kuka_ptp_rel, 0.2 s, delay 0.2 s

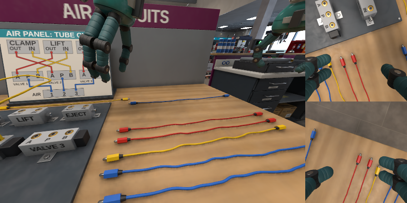R joints 104 78 -90 94 -90 85 5, 523 -382 1026, 14 -24 -96, -85 -53 1, 65, tips 0 -41 142, 12 40 144, -12 40 144. L joints 110 43 -82 99 -81 99 67, 437 88 1026, 4 26 -96, 98 -20 -1, 73, tips 0 45 145, 12 -44 146, -12 -45 147. Torso joints 475. Base. Head 0 26. Camera 200 0 1059, 90 0 -43, 0 -100 0

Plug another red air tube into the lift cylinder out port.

R: PTP_REL {A1 -1.56, A2 -1.57, A3 -1.56, A4 2.96, A5 -6.59, A6 -1.03, A7 6.29}
R: GRIP(72.1)
L: PTP_REL {A1 -0.41, A2 -3.57, A3 -2.88, A4 -1.44, A5 -2.87, A6 0.67, A7 2.48}
L: GRIP(72.3)
